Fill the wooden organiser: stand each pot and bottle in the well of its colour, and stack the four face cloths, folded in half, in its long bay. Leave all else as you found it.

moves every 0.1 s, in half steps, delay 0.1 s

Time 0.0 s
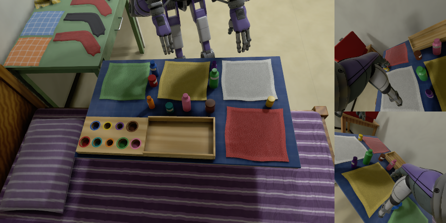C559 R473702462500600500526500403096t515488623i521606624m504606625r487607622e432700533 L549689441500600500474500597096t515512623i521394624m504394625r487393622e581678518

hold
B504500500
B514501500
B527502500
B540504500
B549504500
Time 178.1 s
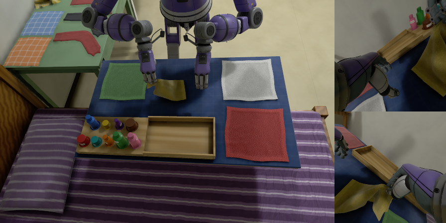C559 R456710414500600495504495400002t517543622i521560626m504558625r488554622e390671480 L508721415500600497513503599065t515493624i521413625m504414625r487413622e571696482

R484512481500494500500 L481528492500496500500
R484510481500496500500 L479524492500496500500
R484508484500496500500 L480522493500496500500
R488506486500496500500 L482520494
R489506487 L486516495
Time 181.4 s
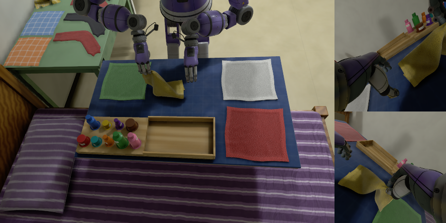C559 R448716434500600492503492400002t517543622i521560626m504558625r488554622e379665498 L496729433499598481503519598065t515493624i521413625m504414625r487413622e564701500

R499502514500500500500 L497502510
R500502510 L497502508498500499500
R501502506
L499502502
hold
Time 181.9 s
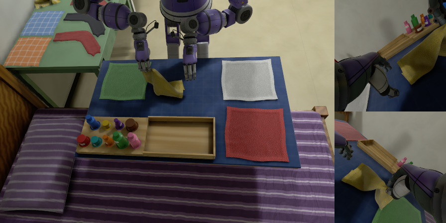C559 R447716438500600491502491400002t517543622i521560626m504558625r488554622e379665500 L495730435499598479503521598065t515493624i521413625m504414625r487413622e564701503

L500500500
R500500500498502499500
hold
R500500500500500500500
hold
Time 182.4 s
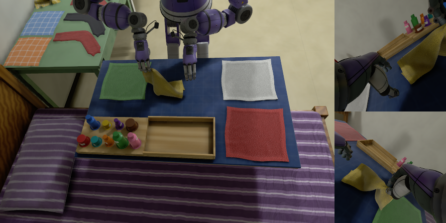C559 R447717438500600491501491400002t517543622i521560626m504558625r488554622e379665501 L495730435499598479503521598065t515493624i521413625m504414625r487413622e564701503

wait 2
Lt500499500i500501500m500501500
L498500499r500501500
L495500496502502501500
L489502492504502501500t500499500i500501500
L483504486506504499500
L478504482508506499500
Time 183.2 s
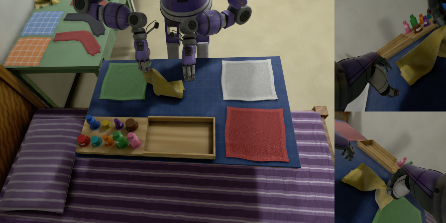C559 R447716438500600491502491400002t517543622i521560626m504558625r488554622e379665501 L494730434499598481504519598063t515492624i521414625m504414625r487414622e563701502

L474504478508506499500e477504464
L471504479510508500500
L471506479511508498500
L471506479511506498500
L475510480510506500500
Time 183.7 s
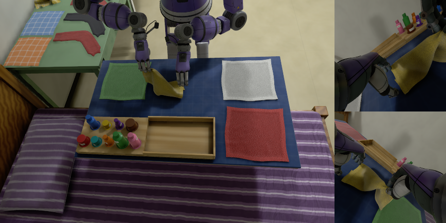C559 R447717438500600491502491400002t517543622i521560626m504558625r488554622e379665501 L485732428500600492511508599063t515492624i521415625m504414625r487414622e554703491

L480516483507504500500
L484522488507502500500
L489528492506502499500
L492530494
L495526496502500501500
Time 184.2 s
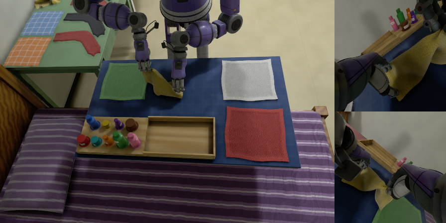C559 R447717438500600491502491400002t517543622i521560626m504558625r488554622e379665501 L481738425500600497514503599063t515492624i521415625m504414625r487414622e550703488

L497522500
L500518500
L500516500
L502510501
L502506501
